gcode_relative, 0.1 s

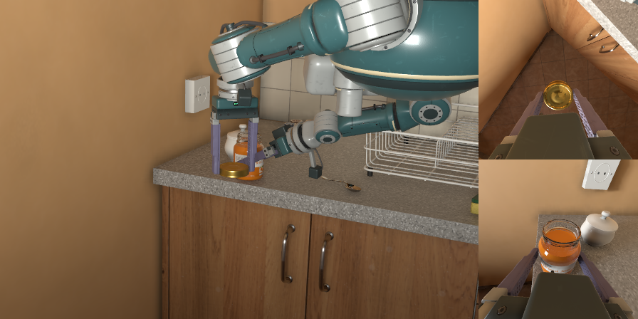R 432 -330 41, 86 -14 -50, -16 -99 0, 80. L 342 -59 112, 0 0 -100, -72 -69 1, 59. Camera -271 1190 526, 42 -87 -28, -90 -44 3

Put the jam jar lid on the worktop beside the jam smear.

T1 G91 G1 X-13.2 Y4.2 Z9.0 A0.0 B0.3 C0.5 S80.0
T2 G91 G1 X0.0 Y0.0 Z0.0 A0.0 B0.0 C0.0 S49.0
